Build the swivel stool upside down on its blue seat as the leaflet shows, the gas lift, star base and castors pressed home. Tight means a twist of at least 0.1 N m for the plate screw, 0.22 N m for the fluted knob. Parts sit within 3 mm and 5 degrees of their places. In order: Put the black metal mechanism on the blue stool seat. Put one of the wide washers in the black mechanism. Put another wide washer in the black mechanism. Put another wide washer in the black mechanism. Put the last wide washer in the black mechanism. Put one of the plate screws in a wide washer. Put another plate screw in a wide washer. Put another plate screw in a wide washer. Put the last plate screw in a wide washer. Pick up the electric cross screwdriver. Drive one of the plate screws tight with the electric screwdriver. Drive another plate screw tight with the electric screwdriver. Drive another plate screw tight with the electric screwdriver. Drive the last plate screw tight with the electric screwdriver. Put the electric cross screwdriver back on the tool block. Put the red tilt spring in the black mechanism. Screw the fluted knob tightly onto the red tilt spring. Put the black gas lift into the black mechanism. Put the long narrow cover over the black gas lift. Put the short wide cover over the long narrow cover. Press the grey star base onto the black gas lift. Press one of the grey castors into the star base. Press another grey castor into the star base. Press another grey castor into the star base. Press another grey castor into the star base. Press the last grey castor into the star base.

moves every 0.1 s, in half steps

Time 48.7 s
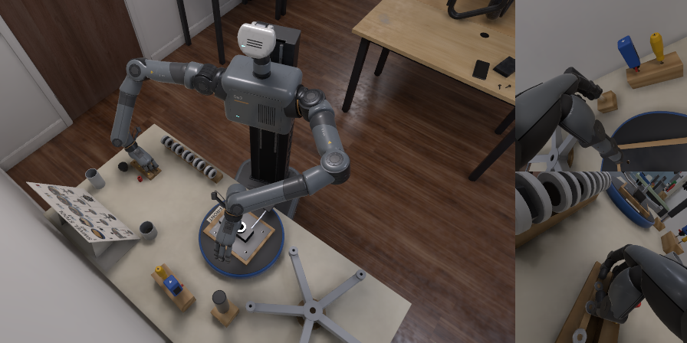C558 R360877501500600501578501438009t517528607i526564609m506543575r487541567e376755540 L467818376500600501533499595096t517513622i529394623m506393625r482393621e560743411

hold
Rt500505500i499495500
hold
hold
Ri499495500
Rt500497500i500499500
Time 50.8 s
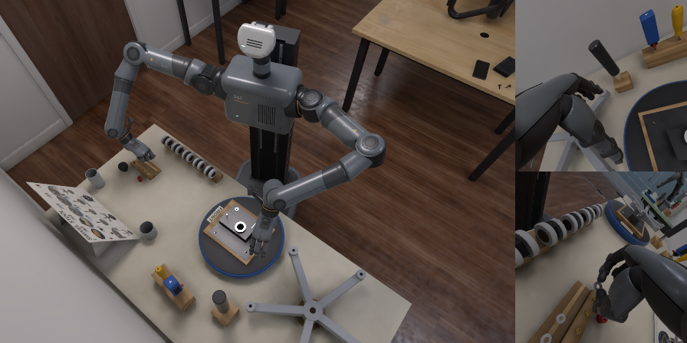C558 R363852496500600501587501450003t517531608i525558609m506544565r487542558e378736541 L501816379499600501533500595096t517513622i529394623m506393625r482393621e589737423

R548446427499480498500 L602514505
R556466417502480499500 L600512503e563480562
R558478411500480500500 L602512505
R559486408500480500500 L602512505
R560490410500480500500 L602514505
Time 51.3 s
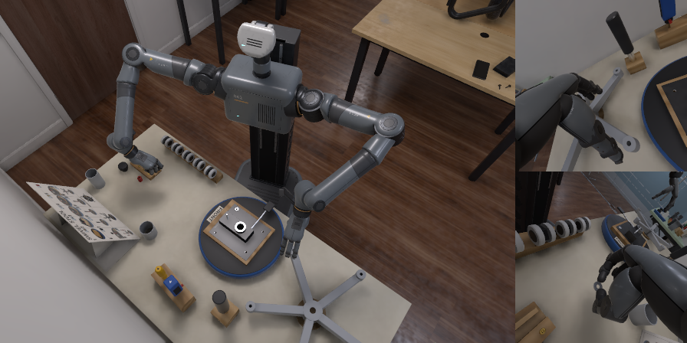C558 R378844472500600502595501468003t517531608i525558609m506545565r487542558e377737538 L529819380499600501533500595096t517513622i529394623m506393625r482393621e607733441

R560490410499480498500 L601516507
R562490409497480499500 L599518511
R563488410498480501500 L598522517502500499500
R566488415500480500500 L597526520
R571490419500482500500 L595530523
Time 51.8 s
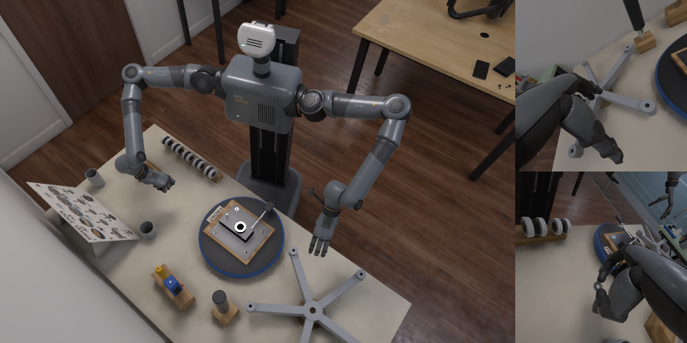C558 R396842448500600502599500487003t517531608i525558609m506545565r487542558e374754527 L556825384500600501533499595096t517513622i529394623m506393625r482393621e615729458

R576490423498482501500 L590532527
R579490428498480501500 L573528523
R583488430499480498500 L552520516
R588488437499480498500 L527512508
R591490442500480500500
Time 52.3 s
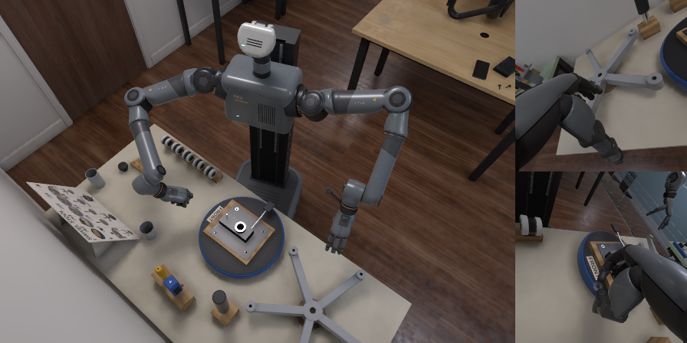C558 R419839428500600501600500506003t517531608i525558609m506545565r487542558e376768508 L571831388499600501532499595096t517513622i529394623m506393625r482393621e617726467

R596490449500480500500
R597490455500480500500e531522424 L500500500
R600488460498480501500e536516424
R604488465500480500500e540516430
R605490471499480498500e546516431 L501500502
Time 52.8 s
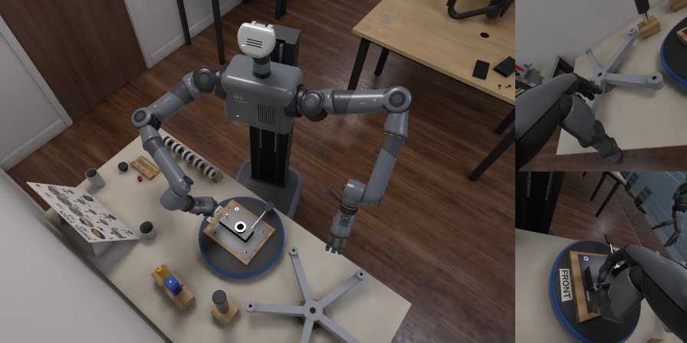C558 R443836417500600502597500523003t517531608i525558609m506545565r487542558e386774486 L571831388500600501532499595096t517513622i529394623m506393625r482393621e617726467

R607490477499480498500e549512434
R607488480499480498500 L500500500
R606490482500482500500
R606490482498482501500
R609492483497480499500
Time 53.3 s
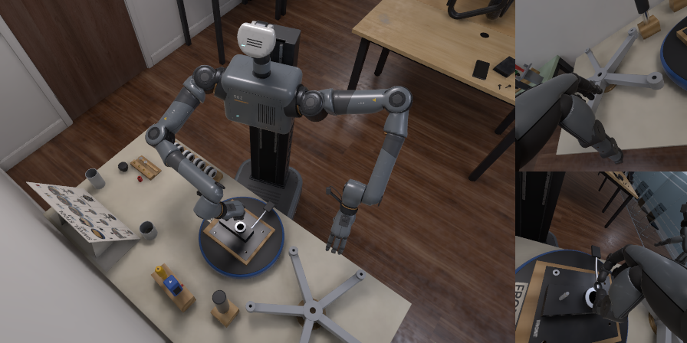C558 R476833410499600501590500543003t517531608i525558609m506545565r487542558e402777468 L571831388500600501532499595096t517513622i529394623m506393625r482393621e617726467

R607496484499480498500
R606506482500480500500e589496446
R597526484500480500500e593498455
R582552486499480498500e593508470
R557576491499480498500e583512484
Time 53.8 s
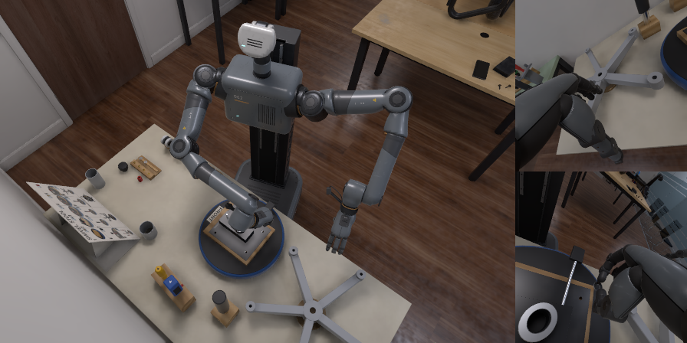C558 R500839406500600502581499558003t517531608i525558609m506545565r487542558e427778454 L571831388500600501532499595096t517513622i529394623m506393625r482393621e617726467

R524592496499482498500e568518493
R503584501497486499500
R498560501497490499500
R497540499
R498528501
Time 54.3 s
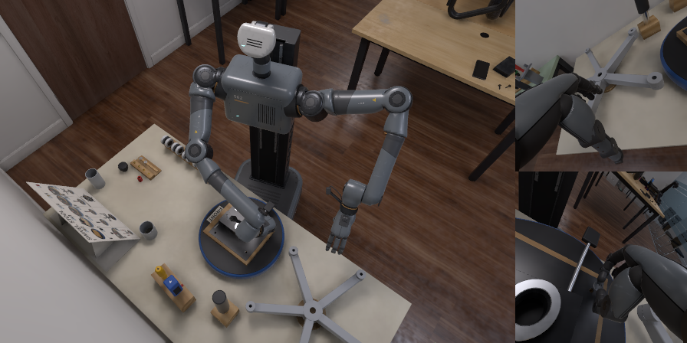C558 R503859405500600501574499567003t517531608i525558609m506545565r487542558e440782454 L571831388500600501532499595096t517513622i529394623m506393625r482393621e617726467

R500518500500500500500
hold
R500500500
hold
hold
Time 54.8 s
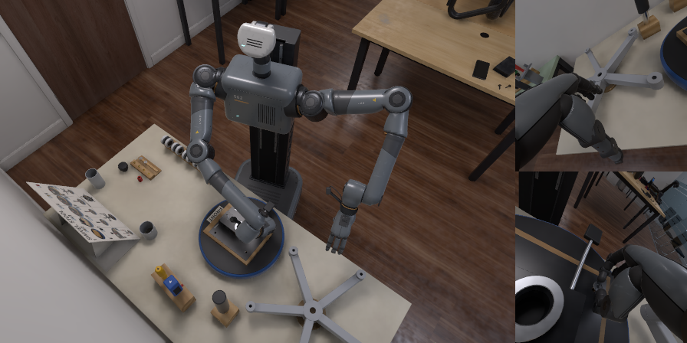C558 R503861405500600501574499567003t517531608i525558609m506545565r487542558e442783454 L571831388499600501532499595096t517513622i529394623m506393625r482393621e617726467

R503504501
R504510499
R503512501
R500510500
R500508500
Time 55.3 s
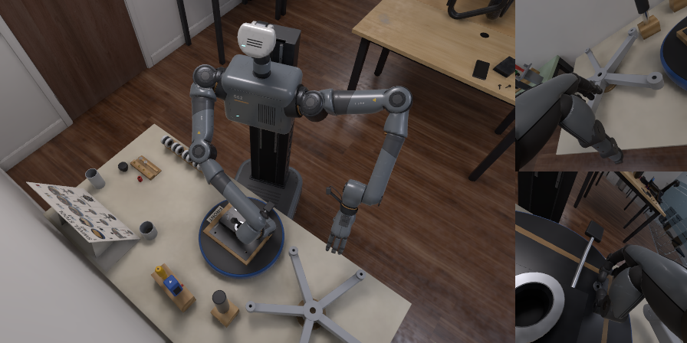C558 R503863405500600501574499567003t517531608i525558609m506545565r487542558e444784455 L571831388499600501532499595096t517513622i529394623m506393625r482393621e617726467

R500508500
hold
hold
hold
Rt501502499i500498499
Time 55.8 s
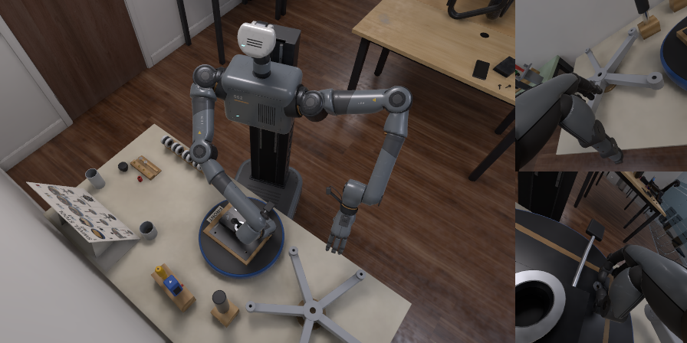C558 R503864405500600501574499567003t517531608i525558609m506545565r487542558e444784455 L571831388499600501532499595096t517513622i529394623m506393625r482393621e617726467

Rt500499500i500499500
Ri500501500
Rt500498500i500502500
Rt500497500i500503500
Rt500496500i500504500
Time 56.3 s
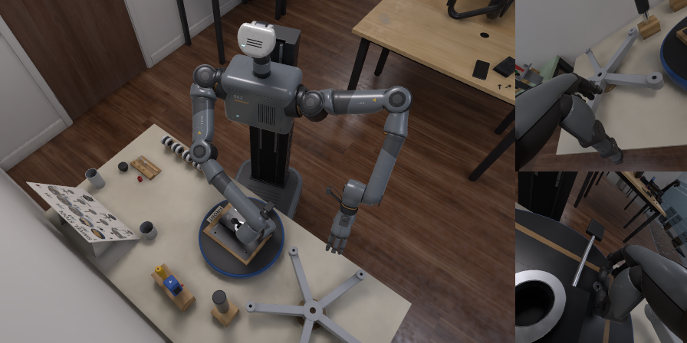C558 R503864405500600501574499567006t517530607i525560609m506545565r487542558e444784455 L571831388499600501532499595096t517513622i529394623m506393625r482393621e617726467

Ri501506500m500499503r500499503
Rt500499500m500500506r500499505
Rm500500506r500499505
Rm500500506r500499505
Rr500499504
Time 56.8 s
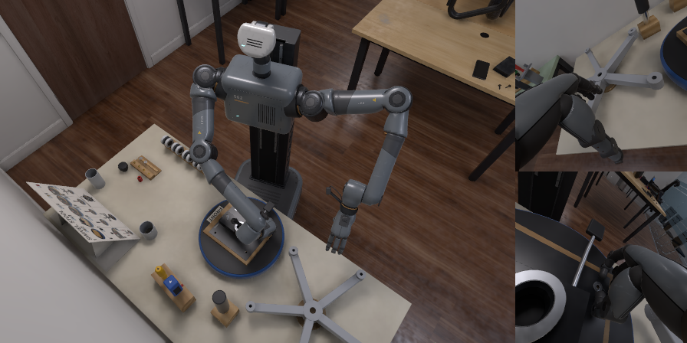C558 R503864405500600501574499567011t517527607i526565609m506544573r487541565e444784455 L571831388499600501532499595096t517513622i529394623m506393625r482393621e617726467

hold
Rm500500501
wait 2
R500486500t500501500i500499500
R500468500
R498444501500506500500
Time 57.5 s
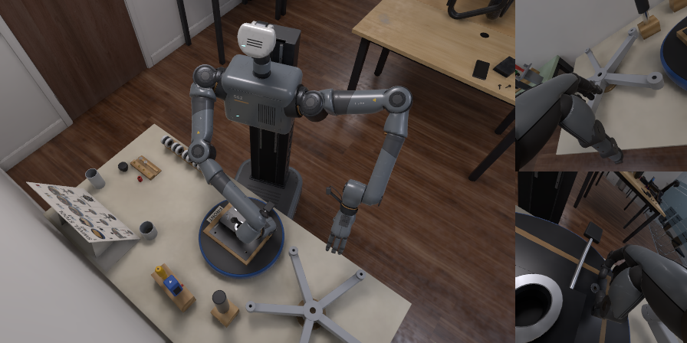C558 R503861405500600501574499567010t517528607i526565609m506544575r487540566e442783454 L571831388499600501532499595096t517513622i529394623m506393625r482393621e617726467

R497424502500512500500e442476493
R489410505500516500500e431472498
R478406514502520499500e420472505
R452426532502520499500
R427452549502520499500
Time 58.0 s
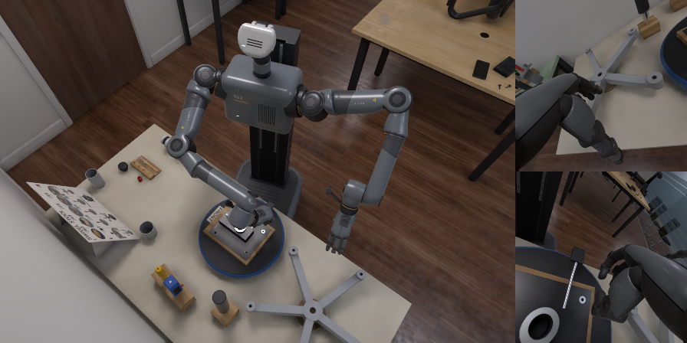C558 R498838409500600501584500555009t517528607i526565609m506544575r487540566e421777456 L571831388499600501532499595096t517513622i529394623m506393625r482393621e617726467

R412476556502520499500 L498498501
R409492558502518499500
R410502560502520499500e406494575
R410506560501520502500
R412506559501518502500
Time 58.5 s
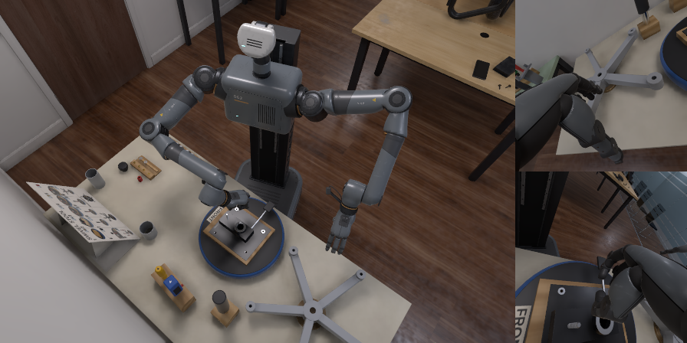C558 R474835425500600500593500538009t517528607i526565609m506544575r487540566e393776476 L571831388499600501532499595096t517513622i529394623m506393625r482393621e617726467

R412506559502518499500
R412508559502520499500
R409508558503520501500
R409506558501518502500e457454594
R412506559500518500500e464442594
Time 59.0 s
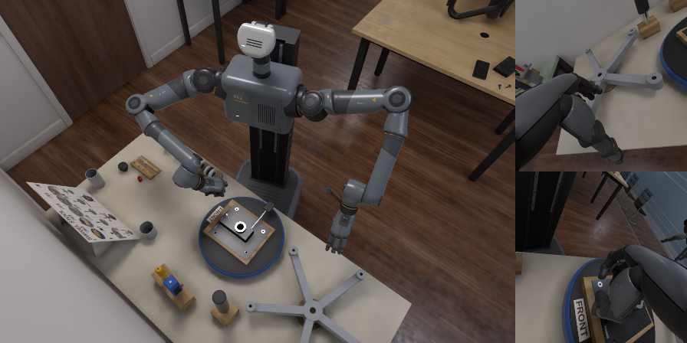C558 R452837440500600501598499522009t517528607i526565609m506544575r487540566e377768503 L571831388499600501532499595096t517513622i529394623m506393625r482393621e617726467

R412508559500520500500
R409508558503520501500
R409506558503520501500
R409506558500520500500
R412506559500518500500
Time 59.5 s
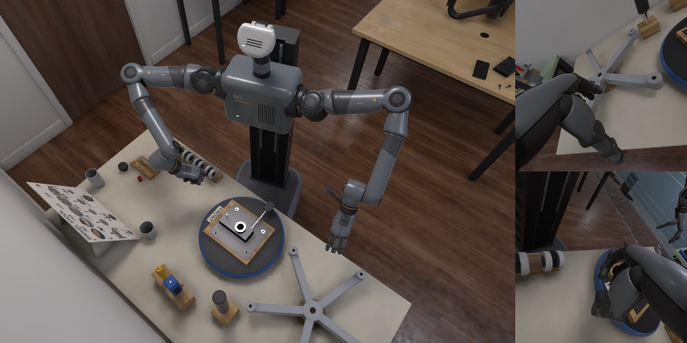C558 R425839458501600501600499501009t517528607i526565609m506544575r487540566e374750528 L571831388499600501532499595096t517513622i529394623m506393625r482393621e617726467

R412506559501518502500
R409506558501520502500
R409508558502520499500
R409508558502520499500
R411506557501518502500
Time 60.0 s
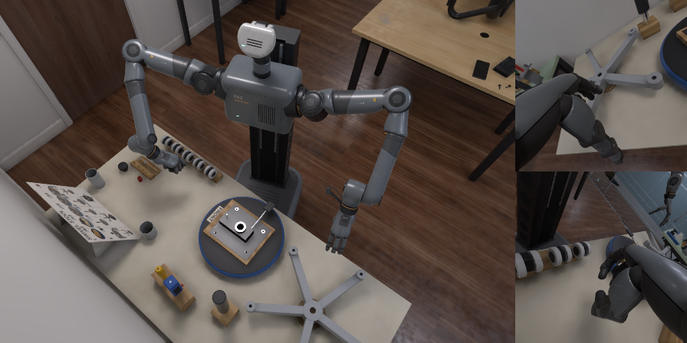C558 R400840475501600501598499482009t517528607i526565609m506544575r487540566e378732539 L571831388499600501532499595096t517513622i529394623m506393625r482393621e617726467

R409506558501518502500
R410508560502520499500
R410506560502520499500
R411508557501520502500
R412512559501520502500
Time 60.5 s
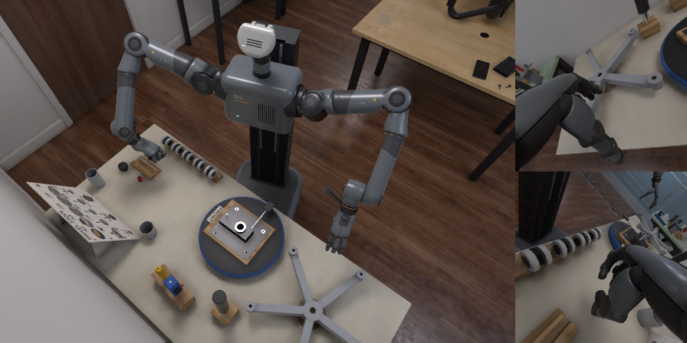C558 R375842491500600501593500464009t517528607i526565609m506544575r487540566e381726542 L571831388499600501532499595096t517513622i529394623m506393625r482393621e617726467

R412518559500518500500
R416530554500518500500
R423546551500520500500
R445572537500520500500
R470590520501520502500
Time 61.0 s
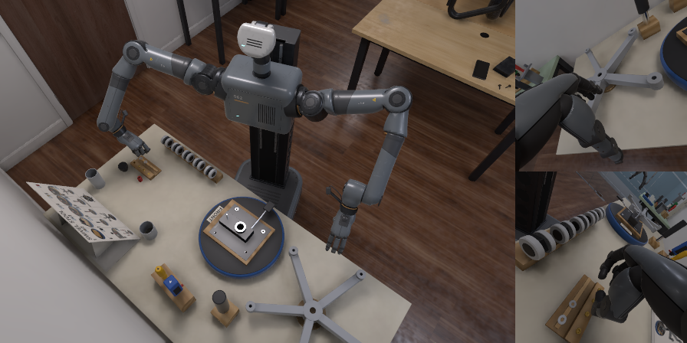C558 R355853506501600500585499447009t517528607i526565609m506544575r487540566e378737541 L571831388499600501532499595096t517513622i529394623m506393625r482393621e617726467

R488592508501518502500
R498582501501514502500
R502562499501508502500
R502540499e501536504
R500518500
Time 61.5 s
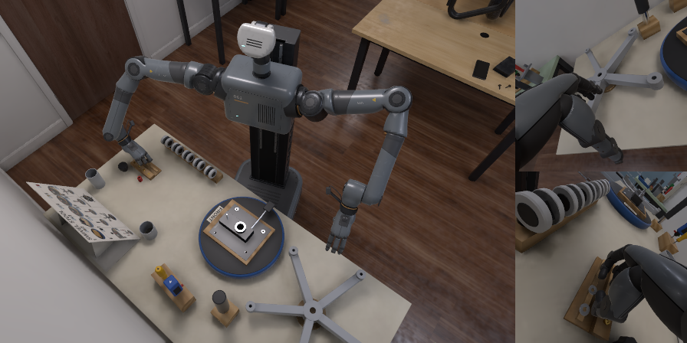C558 R353872507501600501579500438009t517528607i526565609m506544575r487540566e376753539 L571831388500600501532499595096t517513622i529394623m506393625r482393621e617726467

hold
R499498498
hold
R500500500500502500500
hold
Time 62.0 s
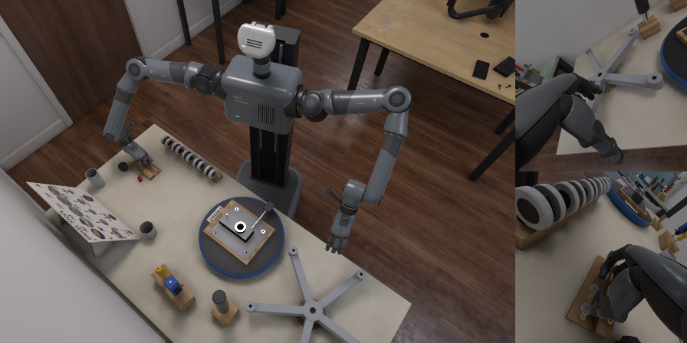C558 R353873507500600501578500438009t517528607i526565609m506544575r487540566e376754540 L571831388500600501532499595096t517513622i529394623m506393625r482393621e617727467

R500502500
R501508497
R501514497
R502514499
R500512500e503516508
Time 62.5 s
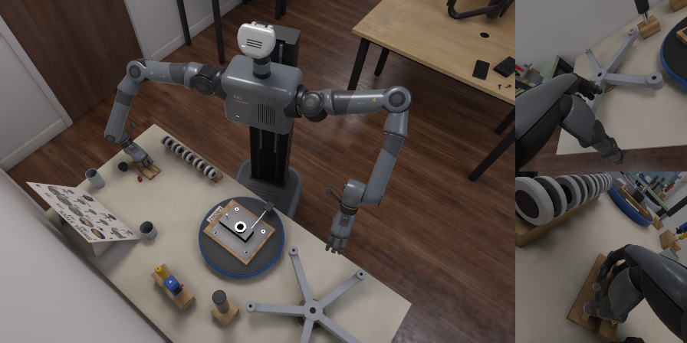C558 R353876507500600501578500438009t517528607i526565609m506544575r487540566e376756539 L571831388500600501532499595096t517513622i529394623m506393625r482393621e617727467

R498512501
hold
R500502500
hold
R500502500
hold
Rt500504500i499495500
hold
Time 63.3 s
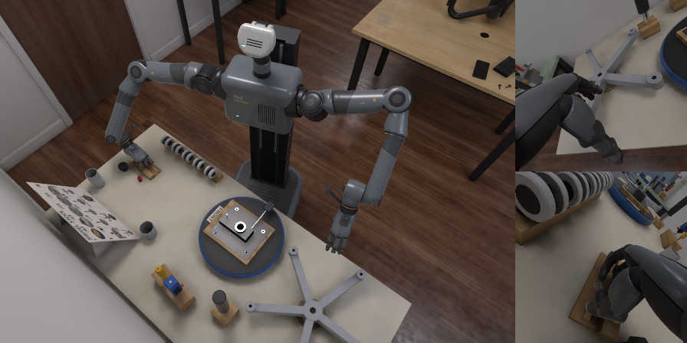C558 R353877507500600501578500438006t517530607i525562609m506544575r487540566e376758540 L571831388499600501532499595096t517513622i529394623m506393625r482393621e617726467

hold
Ri499495500
Rt500497500i500500501
Rt501499499i500498499m500500499r500500499
Rt501502499i500498498m500500497r500500497
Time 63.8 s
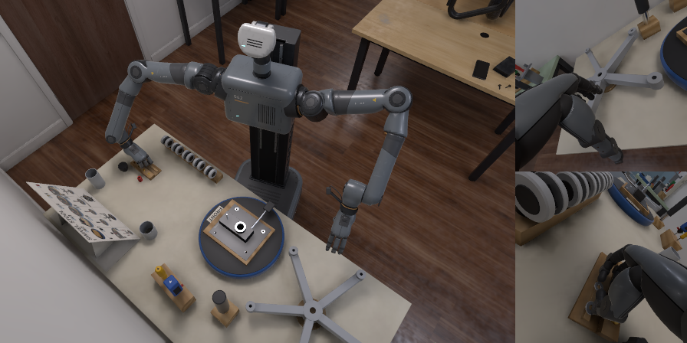C558 R353877507500600501578500438004t518530607i525559608m506544574r487540566e376758540 L571831388499600501532499595096t517513622i529394623m506393625r482393621e617726467

Rt501504499i500496498
Rm500500497r500500497
Rm500500497r500500497
Rt500503499m500500497
Rm500500497r500500497
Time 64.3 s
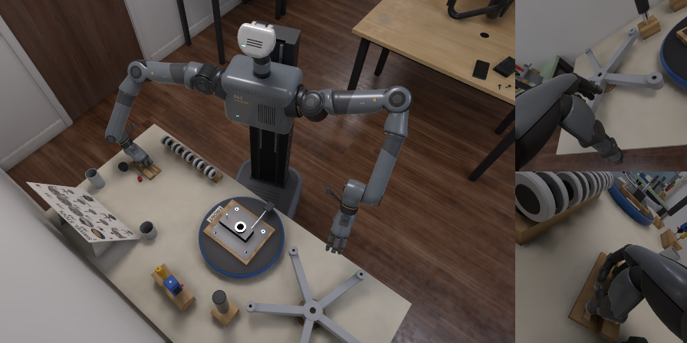C558 R353877507500600501578500438004t518531607i525559608m506544569r487540561e376758540 L571831388499600501532499595096t517513622i529394623m506393625r482393621e617726467

hold
Rm500500497r500501498
hold
R500496500
R500488500m500501499r500501499
R500476500e502480511
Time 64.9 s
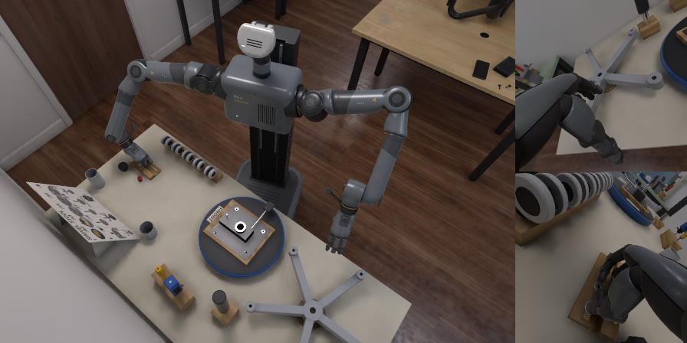C558 R353876507500600501578500438004t518531607i525558608m506544566r487541559e376757541 L571831388500600501532499595096t517513622i529394623m506393625r482393621e617726467

R500466500e504474517 Le501502502
R514462486e503468515
R540460459
R561466436
R572476424 L502502499
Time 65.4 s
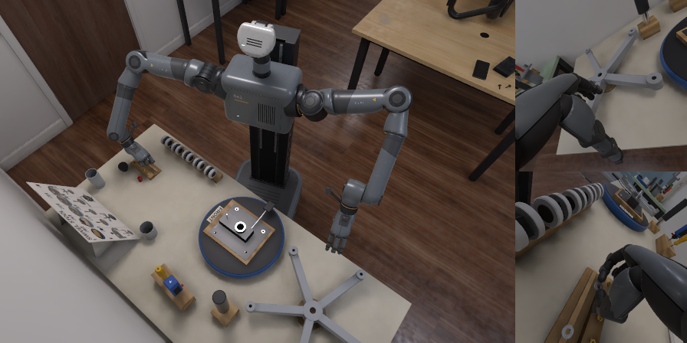C558 R361867499500600501578501438005t517530607i525558608m506545565r487542558e377747543 L571831388500600501532499595096t517513622i529394623m506393625r482393621e617726467

R575482421
R576484423
R574486424
R576486423
R578486422
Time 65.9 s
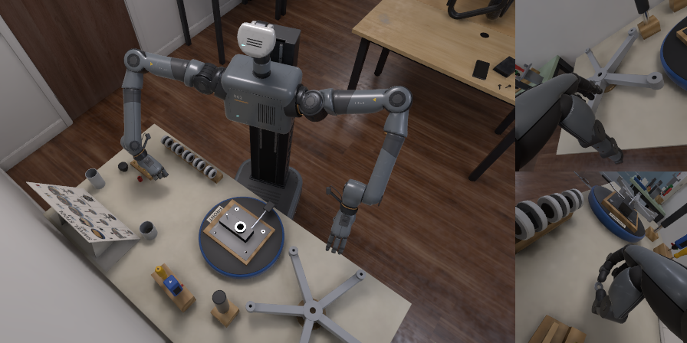C558 R381862477500600502578501438005t517530607i525558608m506545565r487542558e376745540 L571831388500600501532499595096t517513622i529394623m506393625r482393621e617726467

R577486420
R575488421
R574488424
R576486423
R576486423e494534458
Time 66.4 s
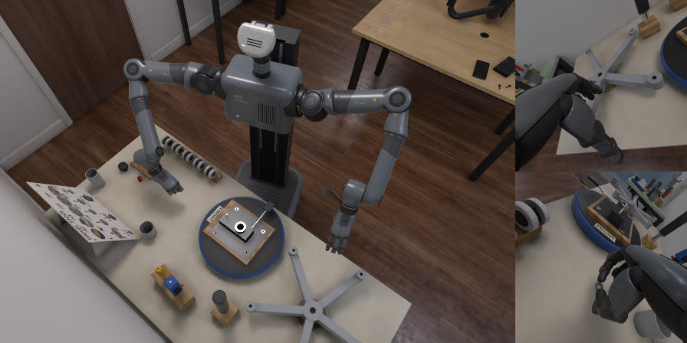C558 R402859455500600502578501438005t517530607i525558608m506545565r487542558e375754534 L571831388500600501532499595096t517513622i529394623m506393625r482393621e617726467

R578486422e496540455
R577486420498498501500
R576486423
R574486424
R574486424
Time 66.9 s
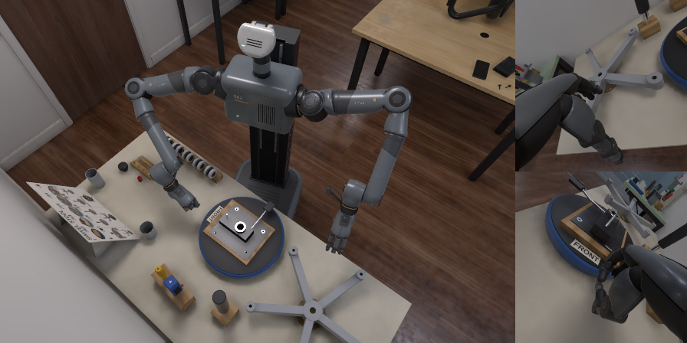C558 R423856433500600502579501439005t517530607i525558608m506545565r487542558e375767519 L571831388500600501532499595096t517513622i529394623m506393625r482393621e617726467

R575486421
R575488421
R574490424
R573494425
R571502426e542530422 L498500501
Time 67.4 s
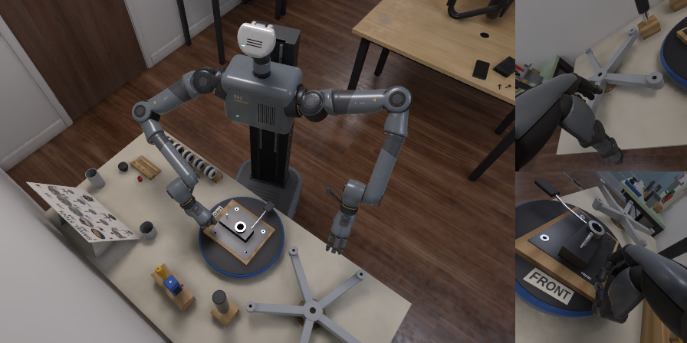C558 R441853413500600502579501439005t517530607i525558608m506545565r487542558e383780499 L571831388500600501532499595096t517513622i529394623m506393625r482393621e617726467

R553516446
R524528475
R505534497
R498528504
R497518502
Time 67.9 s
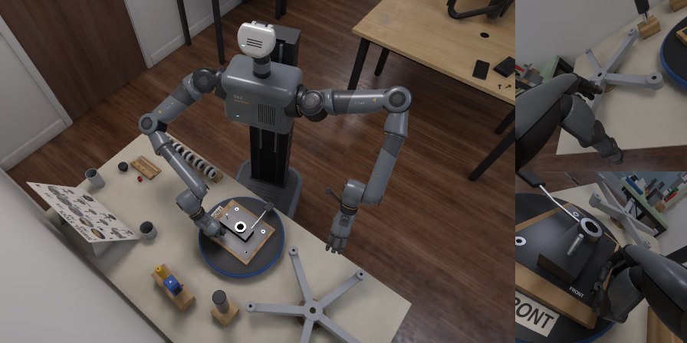C558 R450860404499600501579501439005t517530607i525558608m506545565r487542558e389785491 L571831388500600501532499595096t517513622i529394623m506393625r482393621e617726467

R500508500
hold
hold
hold
R500506500
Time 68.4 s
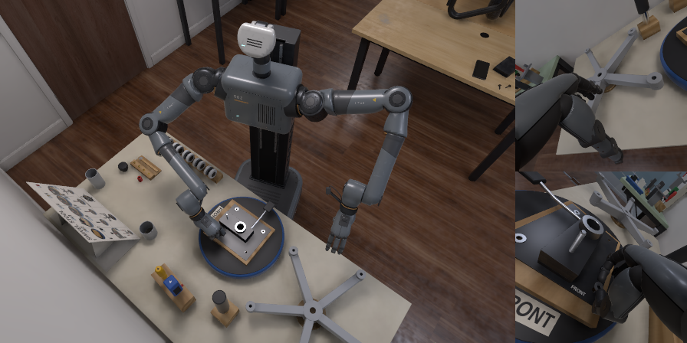C558 R450861404499600501579501438005t517530607i525558608m506545565r487542558e389786491 L571831388500600501532499595096t517513622i529394623m506393625r482393621e617726467

R500510500
R501512502 L502500499
R501510502
R500508500
R500508500
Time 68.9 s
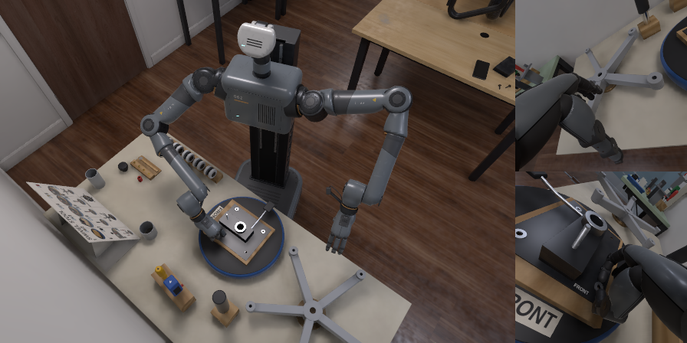C558 R450864404499600501579501439005t517530607i525558608m506545565r487542558e390787491 L571831388500600501532499595096t517513622i529394623m506393625r482393621e617726467

hold
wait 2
Rt500502499i500498499
Rt500500499i500499500
Rt500499500i500501500
Rt500498500i500502500
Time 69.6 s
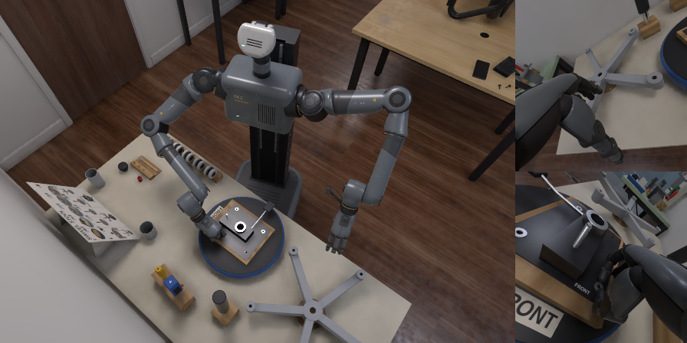C558 R450864404499600501579501439005t517530607i525558609m506545565r487542558e390787491 L571831388500600501532499595096t517513622i529394623m506393625r482393621e617726467

Rt500497501i500503500
Ri501506500m500499504r500499503
Rm500499507r500499505
Rm500499507r500498506
Rr500499504
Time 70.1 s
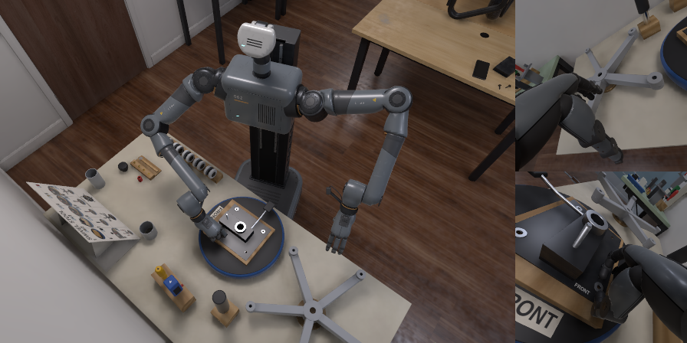C558 R450864404499600501579501439010t517527608i526565608m506544571r487541563e390787491 L571831388499600501532499595096t517513622i529394623m506393625r482393621e617726467

hold
hold
R498486501t500501500m500500502r500500502
R497472502
R486460512
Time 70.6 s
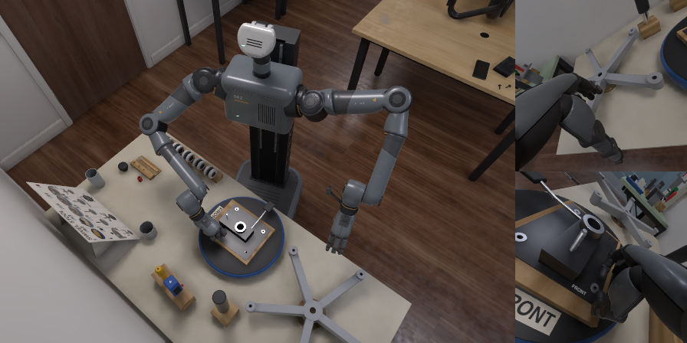C558 R449860404499600501579501438010t517528608i526565609m506544574r487540566e389786491 L571831388499600501532499595096t517513622i529394623m506393625r482393621e617726467

R473458528
R451472552
R433490569 L498498501
R426502576
R426506576
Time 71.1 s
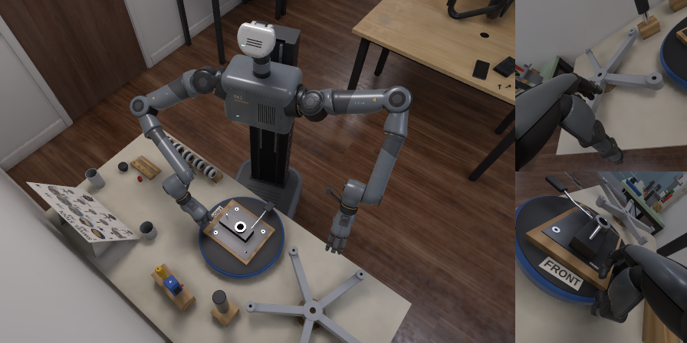C558 R434856421500600501579501438010t517528608i526565609m506544575r487540566e379777507 L571831388499600501532499595096t517513622i529394623m506393625r482393621e617726467

R427508575
R428506572502500499500
R426508573 L501500502
R424508574 L501500502
R426508576
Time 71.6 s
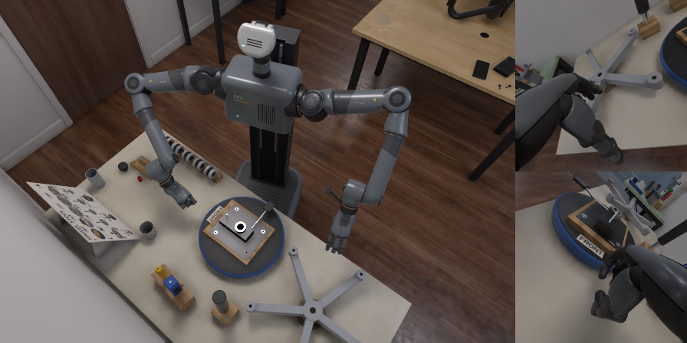C558 R415857440500600501579501438010t517528608i526565609m506544575r487540566e374763525 L571831388499600501532499595096t517513622i529394623m506393625r482393621e617726467

R426508576
R426508576
R424508574 L499500498
R424508574
R426508576e507458524
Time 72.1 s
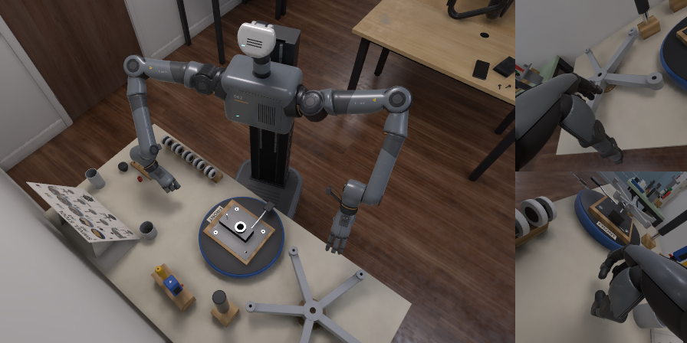C558 R393859463500600501579500438010t517528608i526565609m506544575r487540566e375750537 L571831388499600501532499595096t517513622i529394623m506393625r482393621e617726467

R426508576e506466516
R426508573e506470513
R426508576e505480511
R426508576
R426508576
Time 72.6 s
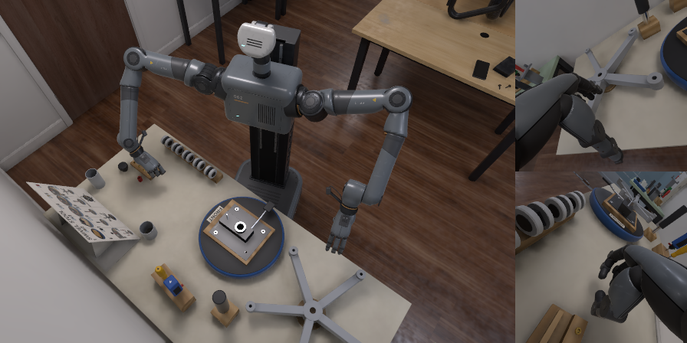C558 R375861482500600501579500438010t517528608i526565609m506544575r487540566e377742541 L571831388499600501532499595096t517513622i529394623m506393625r482393621e617726467

R426508576
R426508576
R427510575
R427512575
R429516571
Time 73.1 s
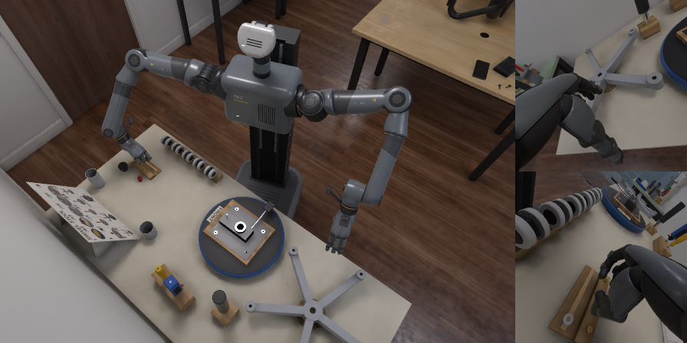C558 R353863505501600501579500438010t517528608i526565609m506544575r487540566e377745543 L571831388499600501532499595096t517513622i529394623m506393625r482393621e617726467

R444530556
R463544539
R482542519e504556509
R493534504e506542508
R499518503e503520505
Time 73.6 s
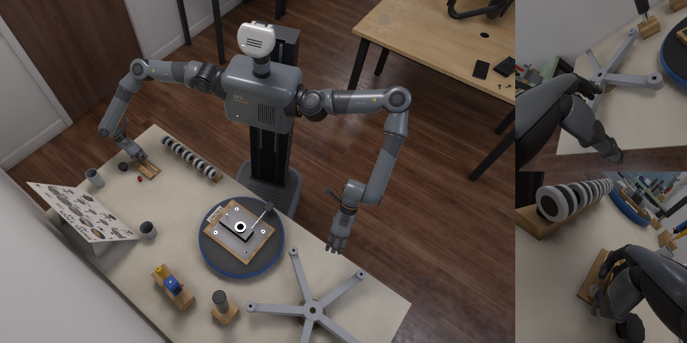C558 R346873513501600501579500438010t517528608i526565609m506544575r487540566e378759545 L571831388500600501532499595096t517513622i529394623m506393625r482393621e617726467

R501504497500502500500
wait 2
R500500500
hold
R500504500
R500510500501500502500
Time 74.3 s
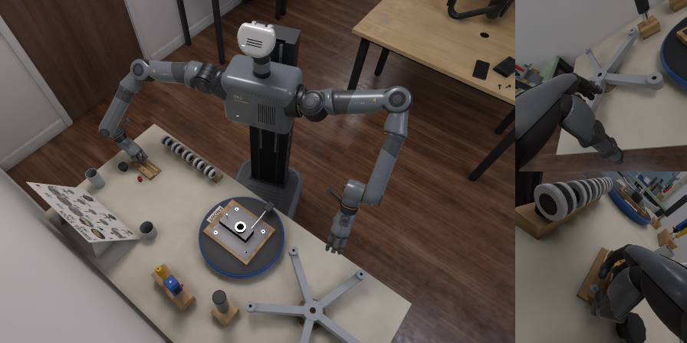C558 R346873513501600501578500438010t517528608i526565609m506544575r487540566e378761545 L571831388500600501532499595096t517513622i529394623m506393625r482393621e617726467

R502512499e503512505
R502512499e504514507
R501512502e503516505
R500512500501498502500
R500508500
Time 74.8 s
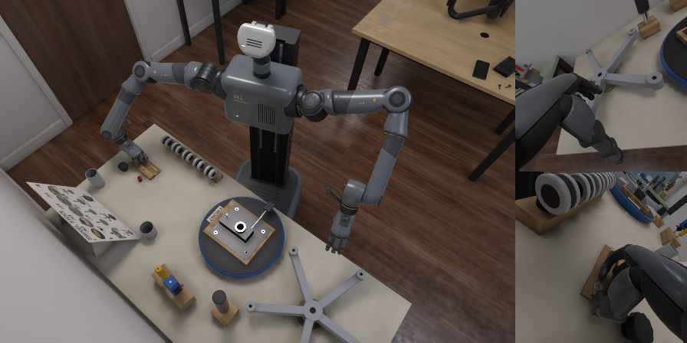C558 R346877513500600502579501438010t517528608i526565608m506544575r487540566e379764546 L571831388500600501532499595096t517513622i529394623m506393625r482393621e617727467

hold
hold
Rt500504500i500496500
hold
Ri500496500
